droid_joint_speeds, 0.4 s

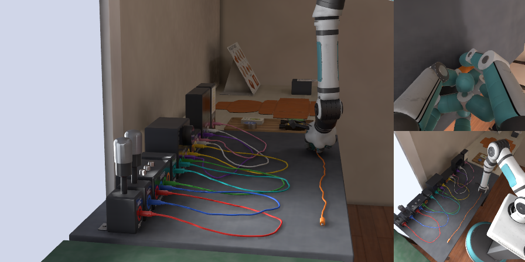R joints 31 66 118 46 -48 76, 392 -353 5, 12 -70 -70, -90 -38 22, 15, tips 0 13 127, 15 -7 147, 8 15 147, 14 -10 105, 22 8 82. Torso joints 813. Base. Camera 406 1730 519, 18 -96 -21, -98 -19 0

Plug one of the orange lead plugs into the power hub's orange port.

[0.00, -0.02, 0.01, 0.01, 0.00, -0.01, 0.88, 0.000, 0.000, 0.000, 0.000, 0.000, 0.000, 0.000, 0.000, 0.000, 0.000, 0.000, 0.000, 0.000, 0.000, 0.000, 0.000, 0.000, 0.000, 0.000]
